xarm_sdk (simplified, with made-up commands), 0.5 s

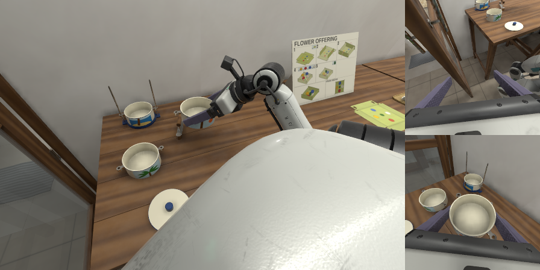R 431 -406 945, 75 15 -65, 20 -98 0, 119. L 262 370 914, 50 -50 -71, -71 -71 0, 128. Base. Head -50 45. Camera 122 -62 1298, 45 -54 -71, -77 -64 0
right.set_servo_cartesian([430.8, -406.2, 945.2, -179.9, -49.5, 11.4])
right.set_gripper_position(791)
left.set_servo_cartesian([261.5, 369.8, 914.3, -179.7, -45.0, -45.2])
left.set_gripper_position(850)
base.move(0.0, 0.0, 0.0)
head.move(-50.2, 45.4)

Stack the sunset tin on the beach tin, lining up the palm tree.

right.set_servo_cartesian([538.6, -375.2, 991.0, -179.9, -50.2, 13.6])
right.set_gripper_position(725)
left.set_servo_cartesian([261.5, 369.9, 914.3, -179.8, -45.0, -45.2])
head.move(-50.1, 45.4)
